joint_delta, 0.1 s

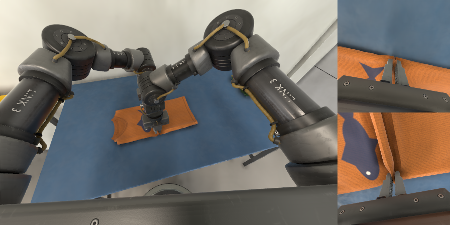R joints 103 -11 -121 98 -56 8 4, 431 37 817, 1 0 -100, 23 -97 0, 8. L joints 99 -1 -127 68 -58 22 -5, 604 78 816, 0 0 -100, 23 -97 0, 8. Torso joints 676. Base. Head -3 53. Camera 123 -4 1364, 61 -3 -79, -5 -100 0

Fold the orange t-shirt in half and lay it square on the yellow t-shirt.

R499500499499501499499499 L497500499498502499499498 B500500500
